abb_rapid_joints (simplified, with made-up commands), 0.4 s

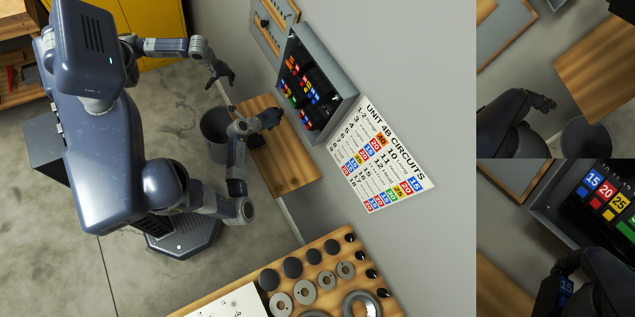R joints 19 38 -82 85 -21 -58 70, 572 22 984, 45 5 -89, 88 13 45, 68, tips 14 4 125, 24 86 125, 7 88 125, -10 43 56, -22 42 51. L joints 73 59 -89 113 48 -81 34, 431 259 1027, -21 0 -98, -98 3 21, 96, tips 15 12 123, 23 -104 125, 6 -106 125, -10 -40 66, -22 -39 59. Torso joints 716. Base. Camera 141 -443 1989, 20 34 -92, 90 -44 3
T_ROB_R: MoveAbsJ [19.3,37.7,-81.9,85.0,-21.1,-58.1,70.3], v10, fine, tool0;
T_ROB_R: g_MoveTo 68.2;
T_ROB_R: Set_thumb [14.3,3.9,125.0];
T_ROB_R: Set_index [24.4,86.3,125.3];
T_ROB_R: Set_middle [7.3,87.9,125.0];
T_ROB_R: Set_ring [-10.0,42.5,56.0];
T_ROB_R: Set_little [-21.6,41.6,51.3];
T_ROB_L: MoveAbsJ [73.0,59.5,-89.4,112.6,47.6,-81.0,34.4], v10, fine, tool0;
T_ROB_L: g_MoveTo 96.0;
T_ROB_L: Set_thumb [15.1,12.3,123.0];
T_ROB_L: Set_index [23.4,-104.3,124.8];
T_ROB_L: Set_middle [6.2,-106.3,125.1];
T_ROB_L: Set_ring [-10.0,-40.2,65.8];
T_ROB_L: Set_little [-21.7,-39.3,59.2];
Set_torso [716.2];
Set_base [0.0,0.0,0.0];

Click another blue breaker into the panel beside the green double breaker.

T_ROB_R: MoveAbsJ [28.0,29.6,-89.7,89.9,-49.0,-56.6,81.9], v100, fine, tool0;
T_ROB_R: g_MoveTo 53.3;
T_ROB_R: Set_thumb [21.6,70.5,99.0];
T_ROB_R: Set_index [21.2,51.6,118.3];
T_ROB_R: Set_middle [5.9,55.4,115.3];
T_ROB_R: Set_ring [-10.4,42.4,56.0];
T_ROB_R: Set_little [-21.2,41.5,51.4];
T_ROB_L: MoveAbsJ [73.0,59.4,-89.4,112.5,47.5,-80.9,34.4], v10, fine, tool0;
T_ROB_L: Set_thumb [15.3,12.4,122.7];
T_ROB_L: Set_index [23.4,-106.3,124.5];
T_ROB_L: Set_middle [6.1,-106.8,124.9];
T_ROB_L: Set_ring [-10.0,-40.2,65.9];
T_ROB_L: Set_little [-21.4,-39.3,59.3];
